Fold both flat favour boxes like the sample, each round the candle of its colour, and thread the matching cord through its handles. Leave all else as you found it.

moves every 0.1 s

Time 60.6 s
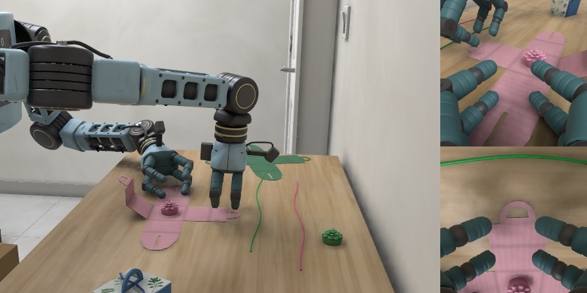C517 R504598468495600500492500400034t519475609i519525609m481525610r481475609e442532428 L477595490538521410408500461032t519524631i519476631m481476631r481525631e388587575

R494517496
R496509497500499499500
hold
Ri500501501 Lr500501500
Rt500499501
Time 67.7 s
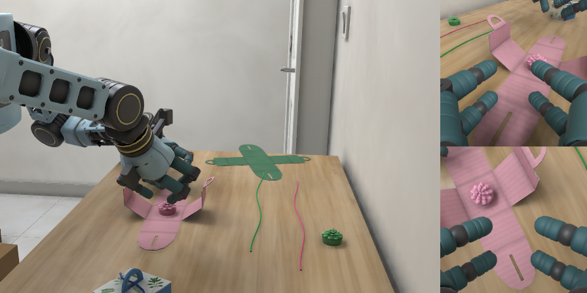C517 R479585449527581552589499455033t519475609i519525610m481524609r481476609e414515368 L477591494537521410408499462032t519524631i519476631m481475631r481524631e388586578

Lm500501500
R497499500500493500500 L499498502
hold
hold
R499500500500500500500
hold
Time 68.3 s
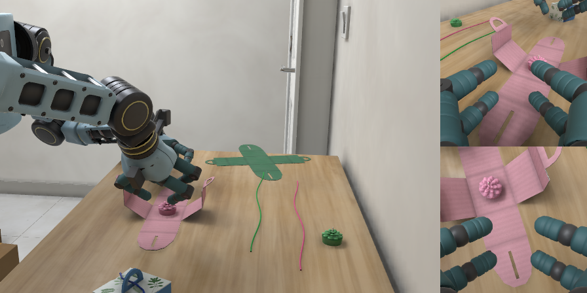C517 R478585449521581554593500464033t519475609i519525610m481524609r481476609e414518367 L477590494537521410408499462032t519524631i519476631m481476631r481524631e388585578

R499503499503500499500 L497500498501502500500t500513500i500487500m500487500r500512500
R498508498509500496500 L494500496504504501500t500524500i500475500m500476500r500524500
R497514497516500494500 L490501494508506502500t500534500i500466500m500466500r500534500
R497520495522500492500 L487501493511507503500t500528501i500468500m500468500r500532500
R498524494524500491500 L486501492511508503500t500517500
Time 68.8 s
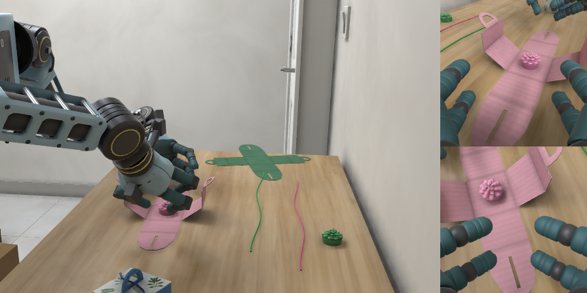C517 R478587449524574563593500464033t519475609i519525610m481524609r481476609e410525363 L475591493533526409406500466087t519553632i519450632m481450632r481550632e391583581

R499526494521501491500 L488502493510507503500t500508499
R499525495517501493500 L490501495508506503500
R499521496512501495500 L492501497507504502500
R498515498508501497500 L494500498505503501500
R499508499
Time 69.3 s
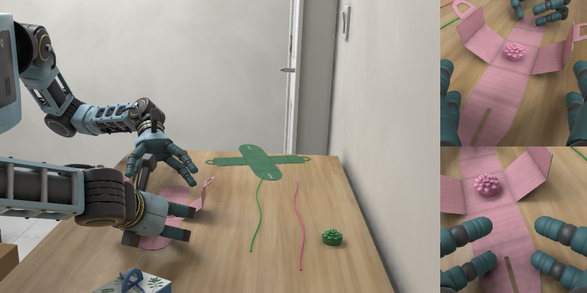C517 R478597447531551580593501464033t519475609i519525610m481524609r481476609e403540361 L471592491524540411403500474112t519566631i519434631m481434631r481566631e396580584

hold
L499500500
hold
Rm500501501
hold
Rr500499501
Lm500500499r500498499
Lm500510503r500488503
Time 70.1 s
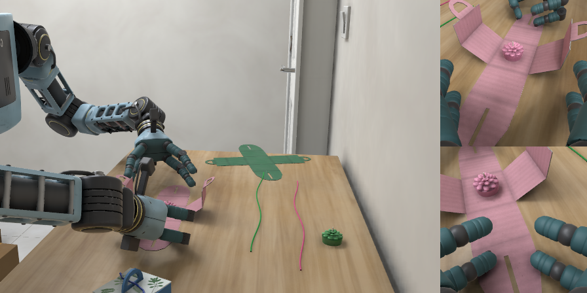C517 R478598447532550581593500463033t519475609i519525610m481523609r481476609e403541361 L470592490523541412403500475112t519566631i519434631m481434631r481566631e396580584

Rm500502501 Lm500520505r500480505
Lm500520505r500480504
Lm500520503r500480503
Lm500520501r500480501
Lm500520500r500480500
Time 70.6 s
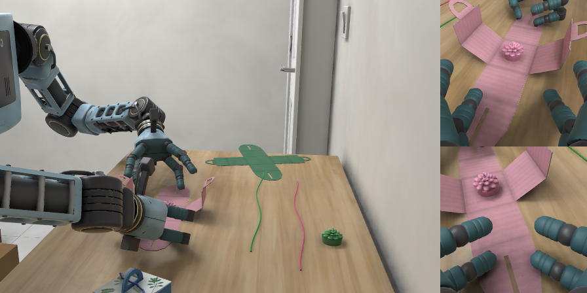C517 R478598447532550581593500463033t519475609i519525610m481523609r481476609e403541361 L470592490523541412403500475112t519566631i519434631m481460637r481539636e396580584

Lm500520499r500480498
Rm500503501 Lm500520497r500480497
Lm500515497r500484496
Rm500503502 Lm500511496r500488496
Lm500508496
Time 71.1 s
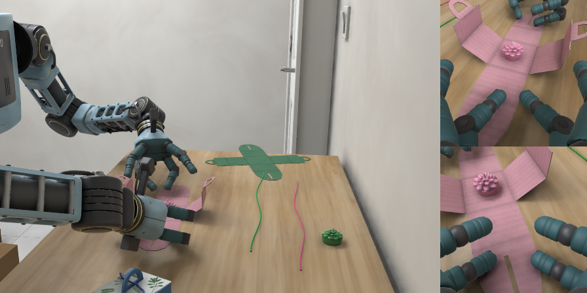C517 R478598447532550581593500463033t519475609i519525610m481524609r481476609e403541361 L470592490523540412403500475112t519566631i519434631m481484634r481514633e396580584

hold
hold
Rr500499502 L497500491500501501500
Rm500503502 L495500482
L495500476
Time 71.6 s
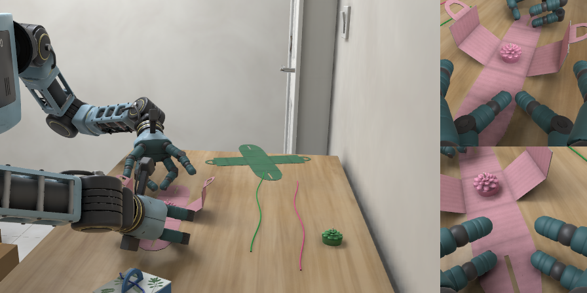C517 R477598447532550580593500463033t519475609i519525610m481524609r481476609e403541361 L470592488522541411403500476112t519566631i519434631m481490631r481509631e397581583

R499502500 L499500476
Rr500498501 L510500481499501500500
L522499487499502500500
L532498491500505500500
L535498491500508500500
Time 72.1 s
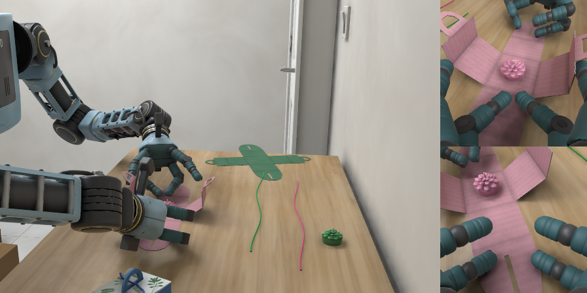C517 R477598447532550580593500463033t519475609i519525610m481524609r481476609e403541360 L475592481520540411402499478112t519566631i519434631m481490631r481509631e405584576

L529499489500514500500
L519500487500519500500
L507500487500520499500
Rr500497501 L498499489500518499500
L489498493500512499500e509500491
